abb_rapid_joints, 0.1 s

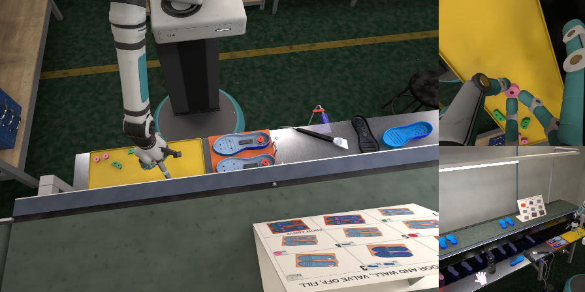R joints 19 44 108 0 27 61, 532 -164 84, 1 -1 -100, 17 -99 1, 18, tips 0 -17 146, 98 -31 141, 10 14 146, -10 14 147, -97 -32 141. Torso joints 764. Base. Camera 962 6 1035, -43 6 -90, 14 99 0
MoveAbsJ [19.1,44.3,108.1,-0.3,27.1,61.4], vmax, fine, tool0;
g_MoveTo 18.1;
Set_thumb [0.0,-16.7,146.4];
Set_index [97.8,-31.4,140.5];
Set_middle [9.9,14.4,146.2];
Set_ring [-10.0,13.8,146.7];
Set_little [-97.4,-32.0,140.8];
Set_torso [763.7];
Set_base [0.0,0.0,0.0];

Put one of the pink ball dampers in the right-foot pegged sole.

MoveAbsJ [12.9,41.5,114.3,0.3,23.9,67.1], vmax, fine, tool0;
g_MoveTo 3.4;
Set_thumb [0.0,-13.1,145.0];
Set_index [98.0,-31.4,140.4];
Set_middle [8.2,12.2,145.1];
Set_ring [-7.5,10.4,145.0];
Set_little [-97.2,-32.0,140.9];
